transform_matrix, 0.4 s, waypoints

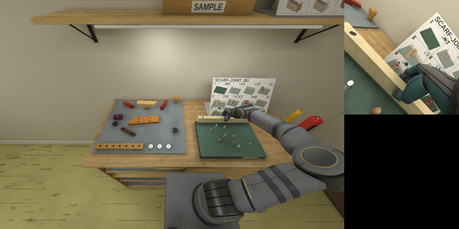R 511 -200 943, 1 -1 -100, 100 -2 1, 17, tips 13 24 104, 20 53 105, 5 54 105. Base. Head 0 49. Camera 18 158 1543, 66 0 -75, 0 -100 0
matrix: 0.016 1.000 0.014 0.511 1.000 -0.016 -0.011 -0.200 -0.011 0.014 -1.000 0.943; gripper: 0.017; thumb: 0.013 0.024 0.104; index: 0.020 0.053 0.105; middle: 0.005 0.054 0.105
base: 0.000 0.000 0.000
head: 0.000 0.849

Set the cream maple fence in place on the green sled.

matrix: 0.015 1.000 0.014 0.512 1.000 -0.015 -0.012 -0.200 -0.011 0.014 -1.000 0.924; gripper: 0.002; thumb: 0.016 0.046 0.096; index: 0.019 0.041 0.101; middle: 0.004 0.044 0.101
